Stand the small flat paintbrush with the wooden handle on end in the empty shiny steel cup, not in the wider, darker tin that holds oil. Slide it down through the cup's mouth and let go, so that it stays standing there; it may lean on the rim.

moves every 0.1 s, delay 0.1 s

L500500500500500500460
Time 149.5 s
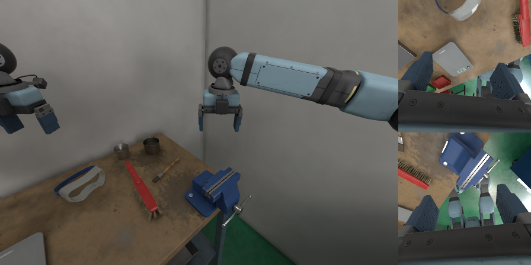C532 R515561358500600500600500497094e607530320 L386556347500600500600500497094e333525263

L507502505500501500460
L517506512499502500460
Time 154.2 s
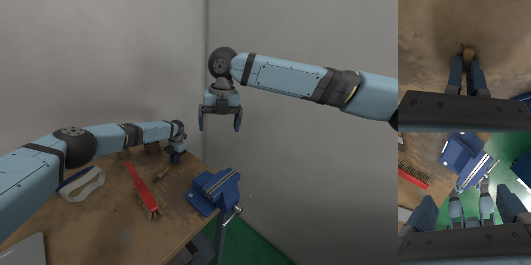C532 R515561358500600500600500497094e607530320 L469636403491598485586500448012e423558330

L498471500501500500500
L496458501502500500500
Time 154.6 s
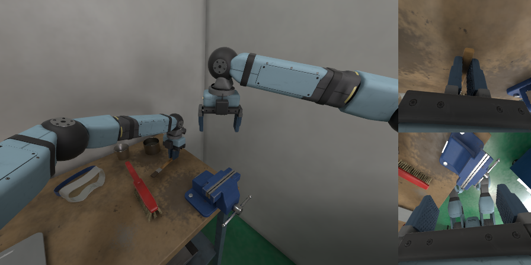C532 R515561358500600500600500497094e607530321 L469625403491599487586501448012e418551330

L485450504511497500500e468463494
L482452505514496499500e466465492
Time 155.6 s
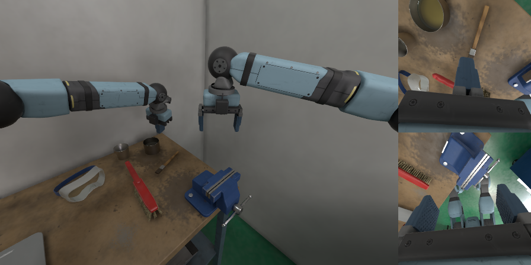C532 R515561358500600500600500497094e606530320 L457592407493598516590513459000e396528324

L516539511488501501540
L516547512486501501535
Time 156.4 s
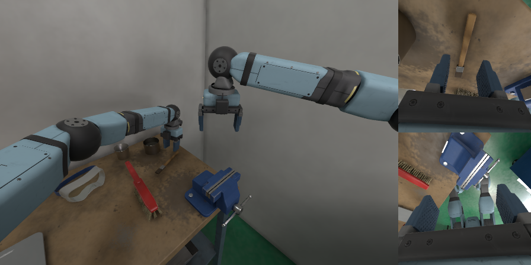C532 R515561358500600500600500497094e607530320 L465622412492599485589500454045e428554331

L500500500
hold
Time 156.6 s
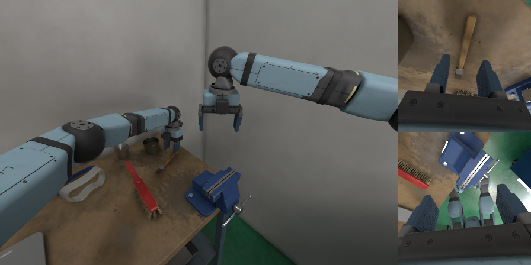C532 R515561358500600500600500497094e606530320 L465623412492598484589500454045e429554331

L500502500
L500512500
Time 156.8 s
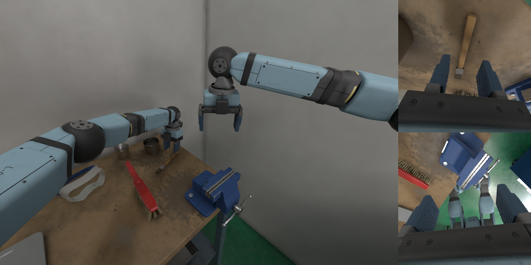C532 R515561358500600500600500497094e607530321 L465623413492598485589500454045e429554331

L500522500
L500525500
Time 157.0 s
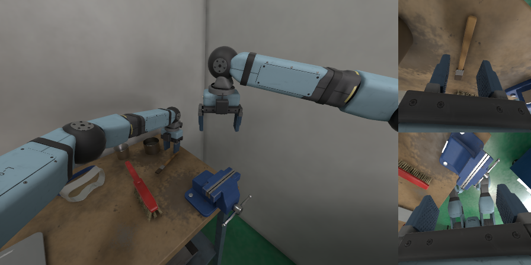C532 R515561358500600500600500497094e606530321 L465625413492599485589500454045e430556331

L500522500
L500516500
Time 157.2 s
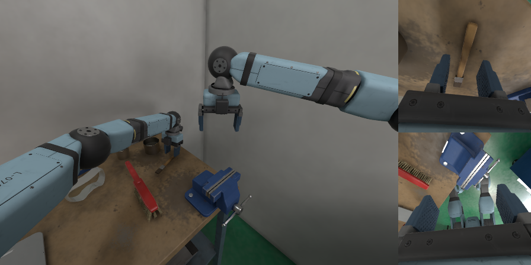C532 R515561358500600500600500497094e606530320 L465631412492598484589500454045e432560330

L501509500
L500504500
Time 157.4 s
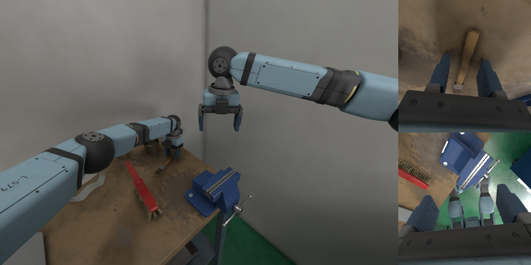C532 R515561358500600500600500497094e606530320 L465634412492598484589500454045e434562329

hold
hold
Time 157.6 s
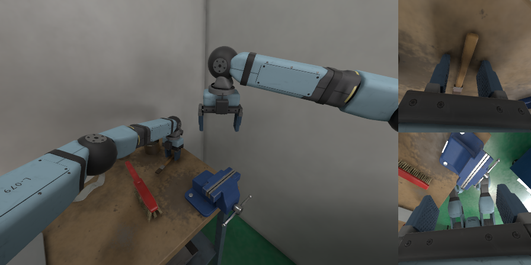C532 R515561358500600500600500497094e606530320 L465635412492598485589500454045e435563329

hold
L500500500500500500460
L500500500500500500460
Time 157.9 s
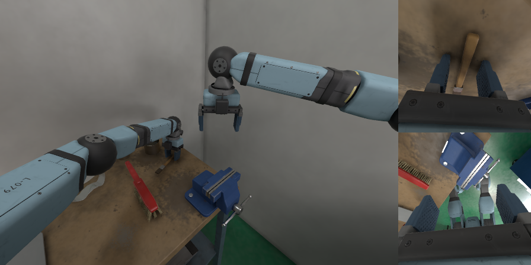C532 R515561358500600500600500497094e607530320 L465635412492598485589500454045e435563329

L500500500500500500460
L500500500500500500460
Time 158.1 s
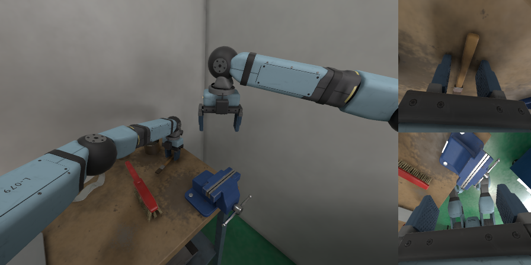C532 R515561358500600500600500497094e606530320 L465635412492599485589500454042e435563329

L500500500500500500480
hold
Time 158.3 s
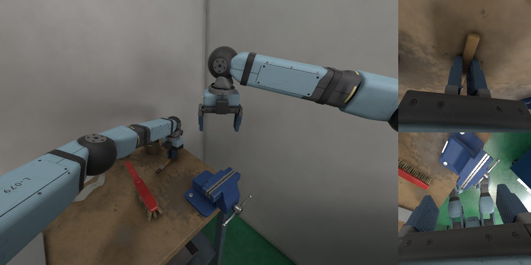C532 R515561358500600500600500497094e606530320 L465636412492599485589500454012e435563329

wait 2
L499485500500499501500
L496470500501498502500
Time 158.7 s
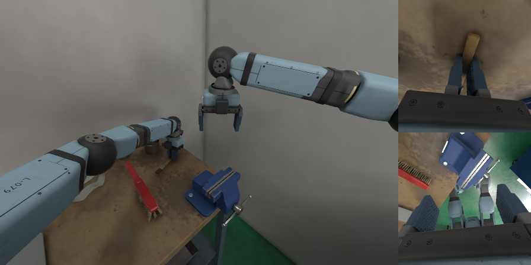C532 R515561358500600500600500497094e606530320 L465635412492598484589500454012e435563329

L490460501504495505500e474466505
L485459501506491508500
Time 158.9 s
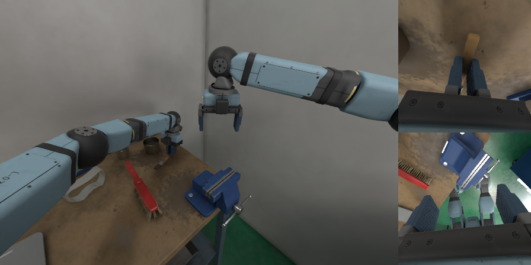C532 R515561358500600500600500497094e606530320 L464627412490599486590503456012e430559330

L483463502508488510500
L482471502509487511500
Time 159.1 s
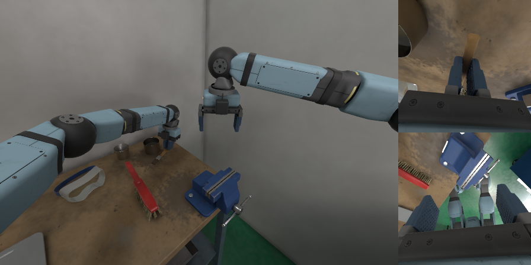C532 R515561358500600500600500497094e607530321 L460618413484598490593511464012e425551331

L482476502510487511500
L481478502510488510500
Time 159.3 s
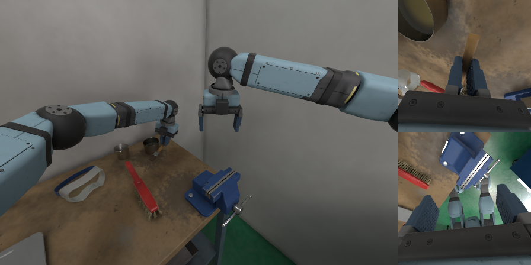C532 R515561358500600500600500497094e606530320 L456612413476597496594522475012e420545331

L480479502511488510500
L479480502511488509500e489477497
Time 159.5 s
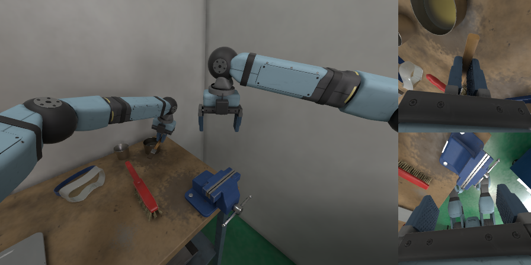C532 R515561358500600500600500497094e606530321 L452608414469595501594531486012e417540330

L478481502512488509500
L477482503512489509500
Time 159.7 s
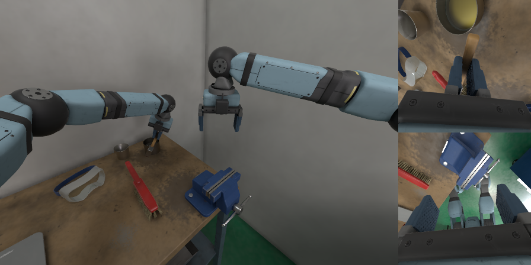C532 R515561358500600500600500497094e607530321 L447603414462592506592538497012e414535330

L477483502513489508500
L476484502514489508500
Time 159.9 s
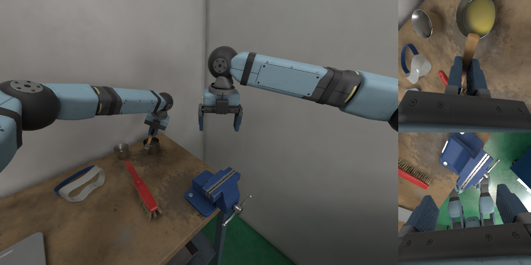C532 R515561358500600500600500497094e606530321 L442599415455589512589544509012e411531329

L476485502514489508500
L475486502514490507500
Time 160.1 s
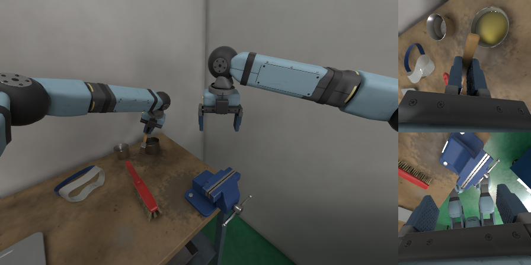C532 R515561358500600500600500497094e607530321 L437596415449584517585547522012e408527328

L475487502514490506500e483495495
L475487502515491506500e482497495
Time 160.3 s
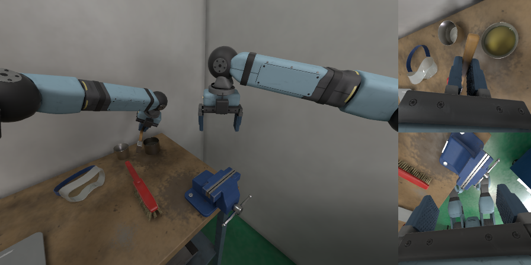C532 R515561358500600500600500497094e606530320 L431593415443579522581549533012e405525327

L474489502516491506500e484498496
L475490503516491506500e484501495
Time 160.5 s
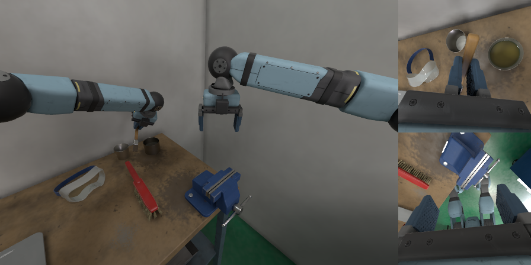C532 R515561358500600500600500497094e607530320 L426590416438574527576547545012e402524326

L476492502517492506500e483503495
L476493502517493505500e486498495
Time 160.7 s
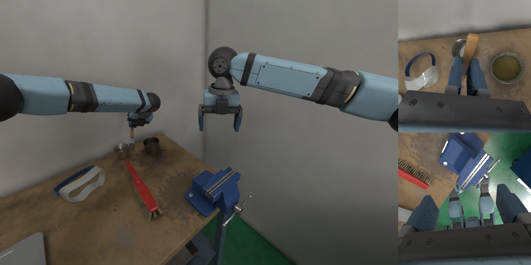C532 R515561358500600500600500497094e606530321 L420588416433567531570544555012e398524325

L476494502517493505500e487500495
L477494502517493504500e483509495
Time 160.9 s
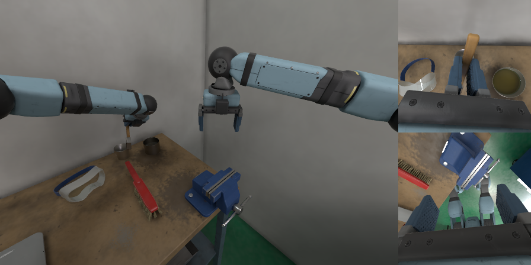C532 R515561358500600500600500497094e607530320 L415586417429560536566539565012e395524323

L478496502518494504500
L478497502518495504500
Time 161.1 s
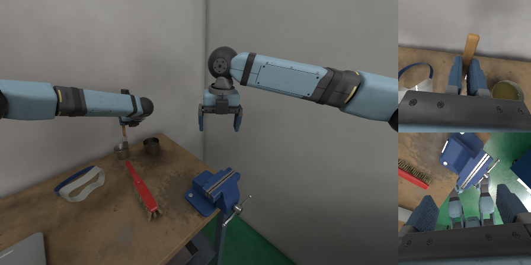C532 R515561358500600500600500497094e606530321 L410585417425553540561532573012e391526322

L480498501518495504500
L482499501518496503500e489509497
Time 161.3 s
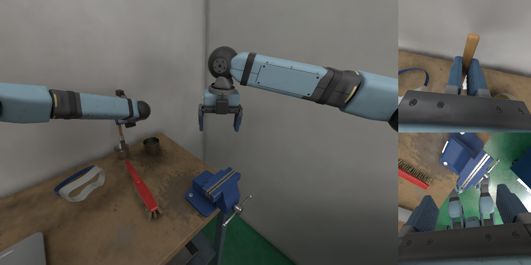C532 R515561358500600500600500497094e607530320 L405584418422545544557523579012e389527321

L485501501517497503500e487515496
L486502501515498502500
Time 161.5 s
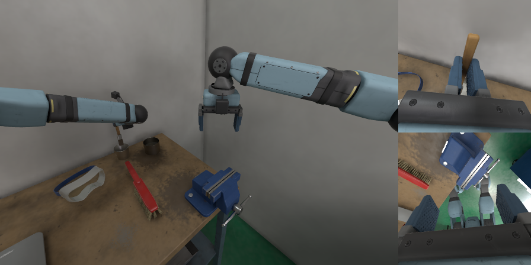C532 R515561358500600500600500497094e606530321 L401584418420537547554513583012e386529321

L490501501512498502500
L494501500509499501500
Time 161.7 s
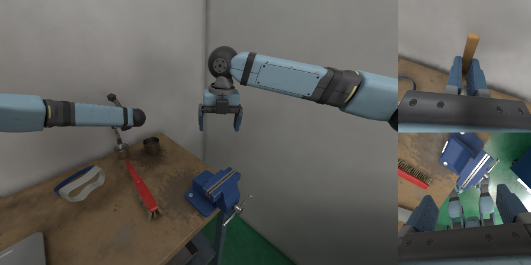C532 R515561358500600500600500497094e607530320 L399585418418530549553505585012e384531320

L497501500505500501500
hold
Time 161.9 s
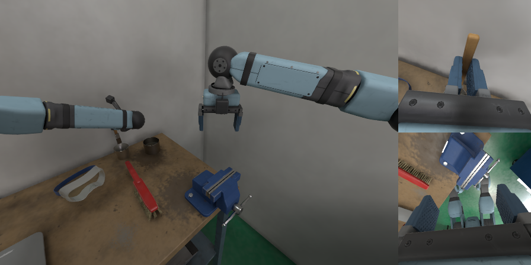C532 R515561358500600500600500497094e606530321 L398585418418527551552500585012e383532320

hold
hold
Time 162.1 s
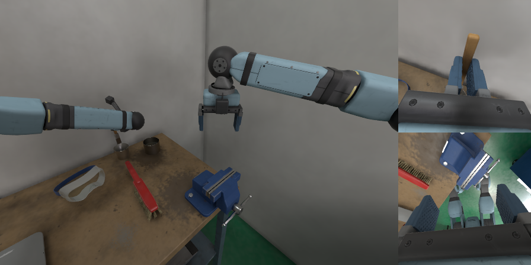C532 R515561358500600500600500497094e607530320 L397585418418526551553500585012e383533320

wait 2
L499508501
L497518502
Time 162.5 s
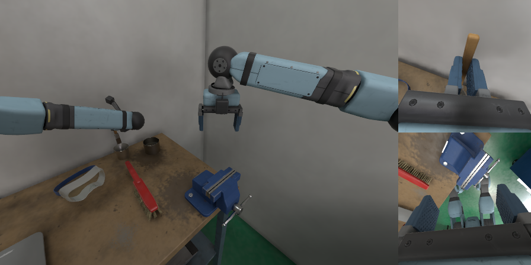C532 R515561358500600500600500497094e606530321 L397585418418526551553500585012e383533320

L496526503
L495529503e506514504
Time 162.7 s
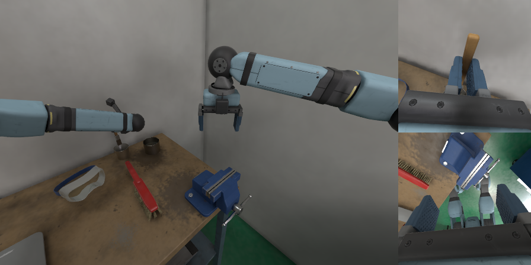C532 R515561358500600500600500497094e606530321 L397587418418526551553500585012e383535320

L495527502
L496523502
